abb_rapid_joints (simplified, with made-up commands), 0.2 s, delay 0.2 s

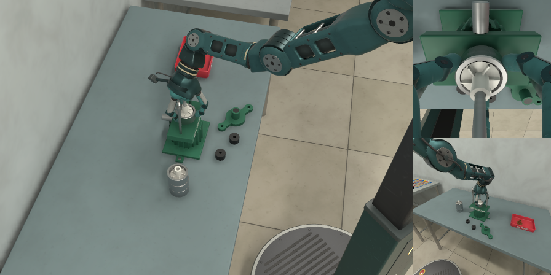R joints -19 38 39 41 -75 86, 523 226 133, 0 0 -100, 21 -98 0, 53, tips 0 -35 152, 29 17 152, -31 18 152. Torso joints 833. Base. Camera -369 773 1363, 50 -35 -79, -57 -82 0
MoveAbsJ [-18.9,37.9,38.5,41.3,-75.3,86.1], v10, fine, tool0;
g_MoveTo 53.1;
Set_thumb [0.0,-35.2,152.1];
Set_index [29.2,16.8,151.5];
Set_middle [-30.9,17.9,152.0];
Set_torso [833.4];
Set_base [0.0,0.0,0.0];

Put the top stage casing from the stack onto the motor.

MoveAbsJ [-18.9,39.1,34.5,41.9,-73.2,84.1], v80, fine, tool0;
g_MoveTo 54.7;
Set_thumb [0.0,-36.3,152.1];
Set_index [30.2,16.9,151.6];
Set_middle [-32.0,17.9,152.1];
